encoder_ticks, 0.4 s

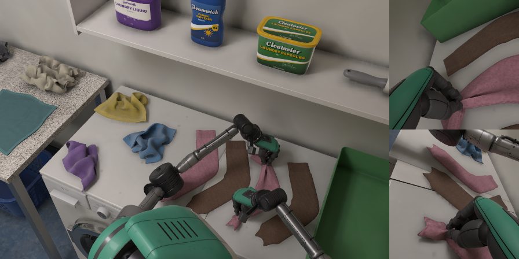R joints 117 31 -85 103 103 -60 -8, 496 61 878, 0 0 -100, 18 98 0, 0, tips 14 41 125, 21 52 126, 3 50 125, -13 47 121, -28 49 110. L joints 98 20 -46 53 70 -78 -23, 744 123 878, 1 -1 -100, -69 72 -1, 0, tips 16 -38 125, 22 -51 126, 6 -49 126, -12 -47 122, -27 -49 110. Torso joints 100. Base. Camera -160 -311 2066, 52 46 -72, 67 -74 0
3375,2404,1076,3225,3215,1369,1962,0,14,41,125,21,52,126,3,50,125,-13,47,121,-28,49,110,3161,2275,1526,2653,2844,1155,1784,0,16,-38,125,22,-51,126,6,-49,126,-12,-47,122,-27,-49,110,100,0,0,2048

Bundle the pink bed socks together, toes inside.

3403,2390,1112,3201,3247,1325,1965,0,21,81,102,18,27,114,5,40,119,-12,48,122,-28,50,110,3211,2258,1536,2618,2846,1119,1781,0,20,-79,102,18,-27,114,5,-37,119,-12,-47,122,-27,-49,110,101,0,0,2048
